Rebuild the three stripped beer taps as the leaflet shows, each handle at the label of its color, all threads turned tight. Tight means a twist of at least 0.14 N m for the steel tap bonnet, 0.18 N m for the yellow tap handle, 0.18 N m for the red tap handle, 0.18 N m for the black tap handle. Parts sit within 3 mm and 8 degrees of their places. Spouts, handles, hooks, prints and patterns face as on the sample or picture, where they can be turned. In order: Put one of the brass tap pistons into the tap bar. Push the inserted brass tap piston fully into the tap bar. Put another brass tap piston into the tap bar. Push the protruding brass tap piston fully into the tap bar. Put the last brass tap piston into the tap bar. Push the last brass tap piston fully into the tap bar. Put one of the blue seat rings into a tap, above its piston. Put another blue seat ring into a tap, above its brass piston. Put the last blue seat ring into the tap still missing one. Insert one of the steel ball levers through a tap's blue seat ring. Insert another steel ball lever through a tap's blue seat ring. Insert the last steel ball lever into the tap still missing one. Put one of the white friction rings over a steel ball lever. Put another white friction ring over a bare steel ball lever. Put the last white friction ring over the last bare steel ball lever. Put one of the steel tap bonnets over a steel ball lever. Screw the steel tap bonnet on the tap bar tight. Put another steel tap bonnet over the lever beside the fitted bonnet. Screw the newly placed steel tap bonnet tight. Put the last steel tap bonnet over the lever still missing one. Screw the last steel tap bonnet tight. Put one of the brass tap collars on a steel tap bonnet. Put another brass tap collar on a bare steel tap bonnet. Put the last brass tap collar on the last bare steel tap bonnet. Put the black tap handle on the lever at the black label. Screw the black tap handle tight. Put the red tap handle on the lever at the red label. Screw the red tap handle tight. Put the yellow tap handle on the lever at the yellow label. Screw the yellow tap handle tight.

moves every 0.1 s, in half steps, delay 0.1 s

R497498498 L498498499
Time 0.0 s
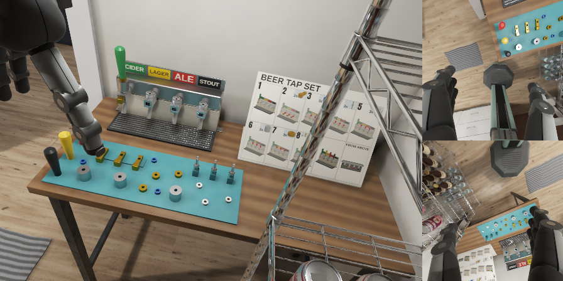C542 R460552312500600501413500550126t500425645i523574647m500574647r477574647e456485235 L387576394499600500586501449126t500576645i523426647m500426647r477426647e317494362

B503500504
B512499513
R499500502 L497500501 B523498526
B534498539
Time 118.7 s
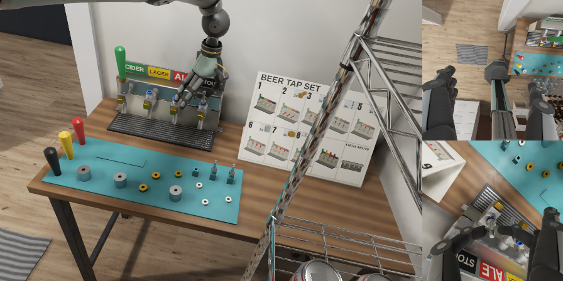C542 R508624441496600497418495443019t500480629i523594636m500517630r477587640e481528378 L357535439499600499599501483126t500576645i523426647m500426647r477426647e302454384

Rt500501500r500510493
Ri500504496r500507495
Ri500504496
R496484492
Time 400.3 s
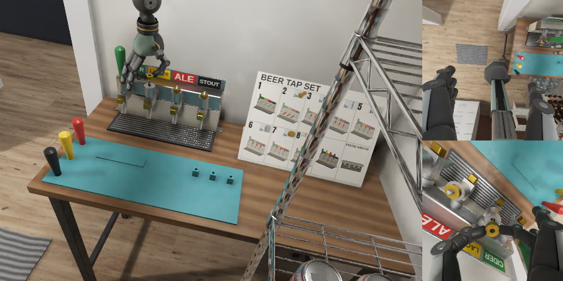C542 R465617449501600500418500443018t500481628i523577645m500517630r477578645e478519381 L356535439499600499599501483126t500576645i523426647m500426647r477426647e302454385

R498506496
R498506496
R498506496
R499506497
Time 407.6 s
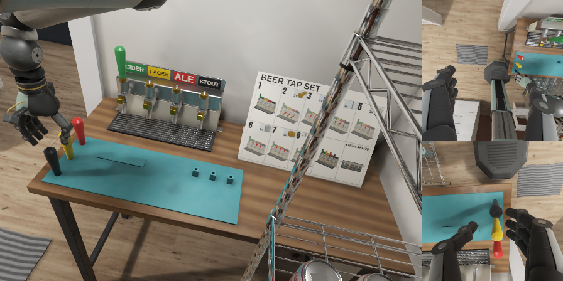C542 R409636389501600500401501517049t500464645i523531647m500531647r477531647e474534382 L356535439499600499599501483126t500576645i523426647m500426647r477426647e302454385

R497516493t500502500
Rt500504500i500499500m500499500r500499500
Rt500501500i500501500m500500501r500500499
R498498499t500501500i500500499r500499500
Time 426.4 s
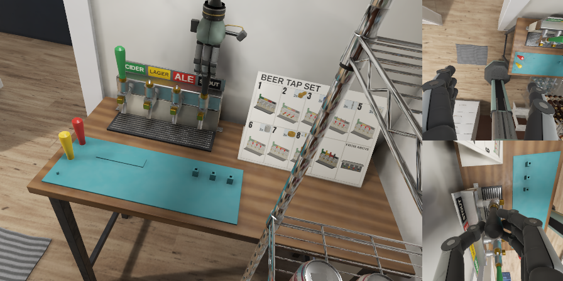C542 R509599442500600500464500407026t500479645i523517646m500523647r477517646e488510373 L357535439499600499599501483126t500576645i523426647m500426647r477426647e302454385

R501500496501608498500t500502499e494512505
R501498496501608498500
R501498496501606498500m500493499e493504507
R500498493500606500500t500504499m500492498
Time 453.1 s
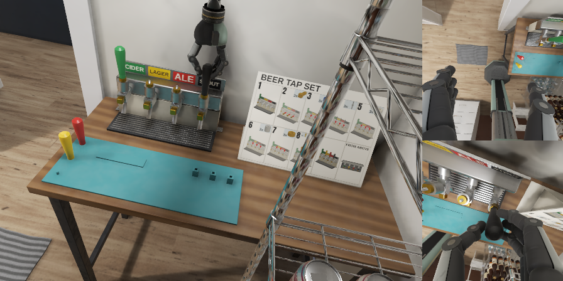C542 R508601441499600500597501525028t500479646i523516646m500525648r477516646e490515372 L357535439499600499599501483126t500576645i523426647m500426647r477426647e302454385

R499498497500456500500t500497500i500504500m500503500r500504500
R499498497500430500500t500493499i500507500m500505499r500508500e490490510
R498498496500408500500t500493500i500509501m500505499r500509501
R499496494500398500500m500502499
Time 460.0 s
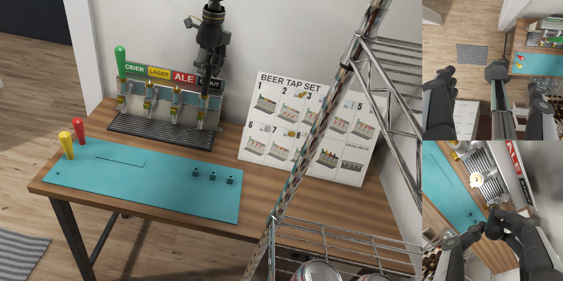C542 R508601441500600500563500578025t500480645i523513645m500523647r477514645e490511371 L357535439499600499599501483126t500576645i523426647m500426647r477426647e302454385

R494498498500596500500m500491498
R496498495500560500500t500504499i500501500r500501500
R495496494501522498500
hold
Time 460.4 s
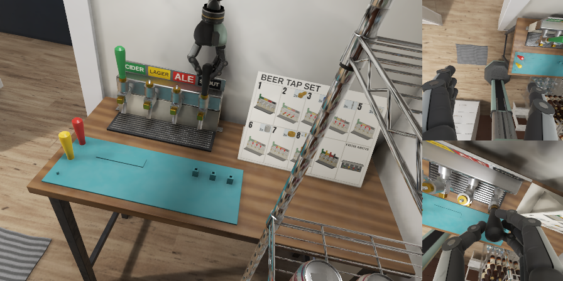C542 R508601442499600500597501524025t500480645i523514645m500523647r477514645e489514372 L357535439499600499599501483126t500576645i523426647m500426647r477426647e302454385

hold
R497498493t500502499m500493498
R497498493500496500500t500501500m500498500
R497496493500494500500t500499500m500501500
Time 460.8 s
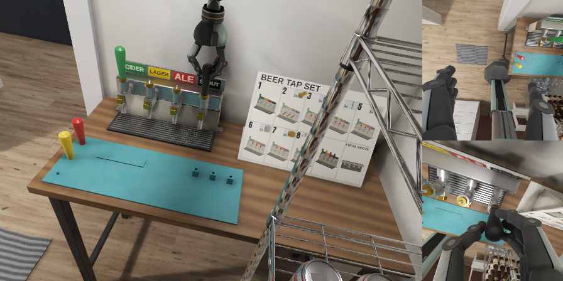C542 R508601442500600500598500522026t500480645i523514645m500523647r477515646e490514372 L357535439499600499599501483126t500576645i523426647m500426647r477426647e302454385

R499496494500488500500i500501500r500501500
R499498494500474500500t500499500i500502500m500501500r500502500e484494513
R499498494500456500500t500499500i500502500r500502500 Le507502505
R498498496500428500500t500497500i500504500m500503500r500504500e487492508
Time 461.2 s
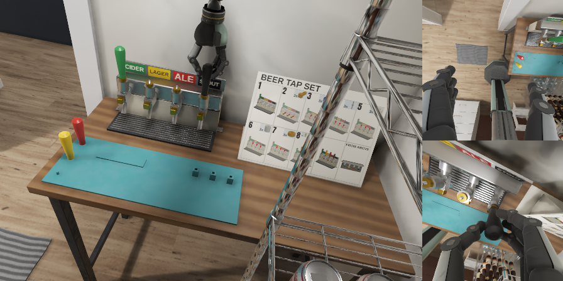C542 R509601442500600500591500541029t500478645i523516646m500525648r477516646e490513372 L357535439499600500599501483126t500576645i523426647m500426647r477426647e301453385

R499500494497404501500t500493499i500509500m500506499r500508500
R499492497500394500500t500492500i500510501m500506499r500510501
R499498494500392500500t500494500i500509501m500503499e492484504
R499496494499392502500m500499500r500505501
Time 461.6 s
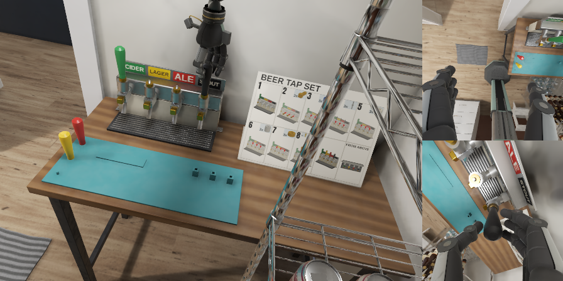C542 R509601441500600500548500588040t500472645i523524646m500530647r477524646e489511372 L357535439499600499599501483126t500576645i523426647m500426647r477426647e302453385

R498496496499398502500m500498500
R497498498502438501500
R497498498500478500500
R498498496
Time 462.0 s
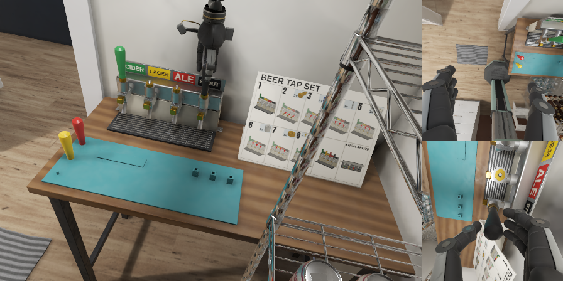C542 R509601441500600499490501599040t500470645i523528646m500529647r477527647e489507372 L357535439499600499599501483126t500576645i523426647m500426647r477426647e302454385

hold
Rt500502500i500499500m500498500r500498500
Rt500506500i500495500m500494500r500494500
Rt500509500i500492500m500491500r500491500
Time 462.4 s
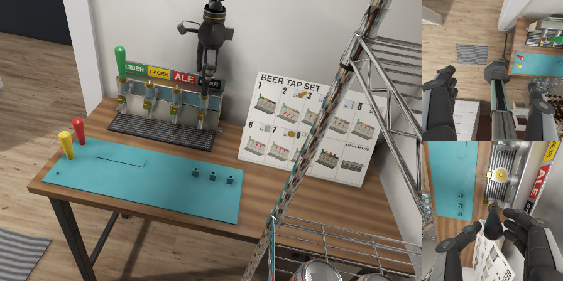C542 R509601441500600499490501600039t500471645i523527646m500528647r477527647e488508372 L357535439499600499599501483126t500576645i523426647m500426647r477426647e302454385

R498496496501502498500t500511500i500489500m500489500r500489500
Rt500512500i500488500m500488500r500489500
R496498495500504500500t500507497i500498499m500495498r500497498
R496498495500506500500t500519491i500495497m500488495r500494496
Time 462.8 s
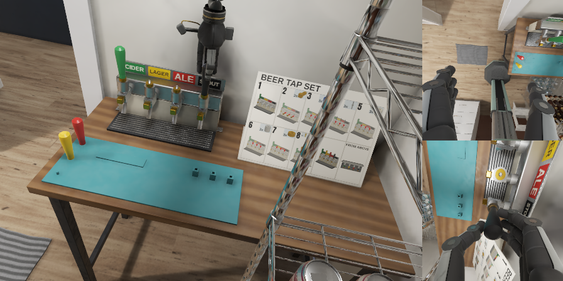C542 R509601441501600500491501600025t500479646i523515647m500522649r477515647e489507372 L357535439499600499599501483126t500576645i523426647m500426647r477426647e302454385

R498500496500510500500t500529483i500491494m500481491r500490494
R497498498500516500500i500490495m500479491r500490495
R496496499500526500500t500529485i500490497m500474491r500490497
R496494499501536498500m500472491
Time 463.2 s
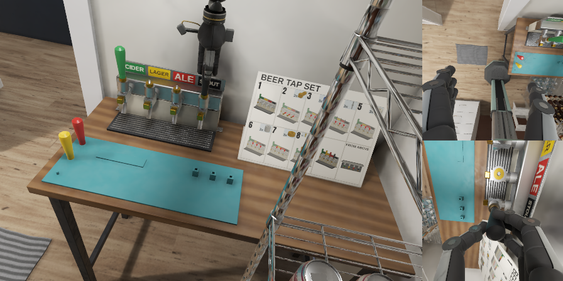C542 R509601441500600499501501600023t500484643i523508642m500525647r477505641e489508372 L357535439499600499599501483126t500576645i523426647m500426647r477426647e302454385

R497494501501542498500t500527486i500496500m500471490
R496494502500544500500i500499500m500470489e487506513
R496494502500548500500
R496494502500548500500
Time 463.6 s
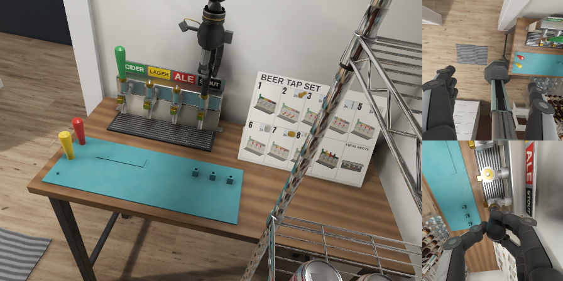C542 R509601440500600499531501595023t500484643i523505642m500525647r477501640e490509371 L357535439499600499599501483126t500576645i523426647m500426647r477426647e302454385

R496494502500548500500
R498494503501548498500
R498494503501548498500
R498494503500548500500
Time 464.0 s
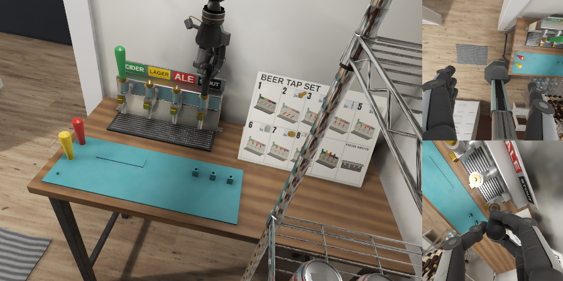C542 R508601440500600500565500576023t500484643i523504642m500525647r477501640e490511371 L357535439499600499599501483126t500576645i523426647m500426647r477426647e302454385

R498494503500542500500
R499494502500534500500
R498494503500526500500
R501494503500520500500
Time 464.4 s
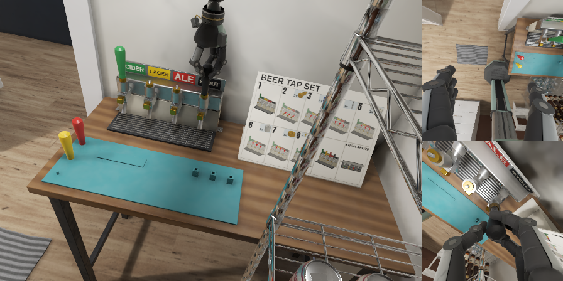C542 R508601440500600499580501560023t500484643i523504641m500525647r477501640e490513372 L357535439499600499599501483126t500576645i523426647m500426647r477426647e302454385

R501494503
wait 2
Rt500514494m500484496
Rt500501500m500499500
Rt500499500m500501500r500501500
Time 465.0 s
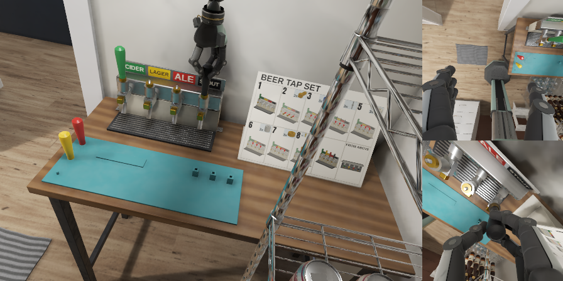C542 R508601441500600499583501555024t500484644i523504641m500525647r477501640e489513372 L357535439499600499599501483126t500576645i523426647m500426647r477426647e302454385

Ri500502500
Rt500501499m500501500r500502500
R498496499t500501499i500503500m500502500r500502500
Rt500498499i500507501m500505500r500506501
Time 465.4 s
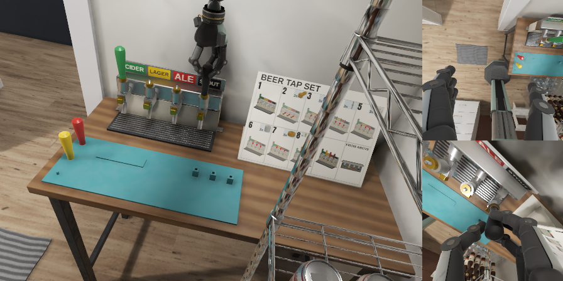C542 R508601441499600499584501554029t500480644i523505641m500526647r477502640e489513373 L357535439499600499599501483126t500576645i523426647m500426647r477426647e302454385

Rt500494499i500515503r500516504
Rt500493500i500515504m500502499r500518505
Rt500493500i500513504m500499499r500516504
Rt500497501m500498500r500510503
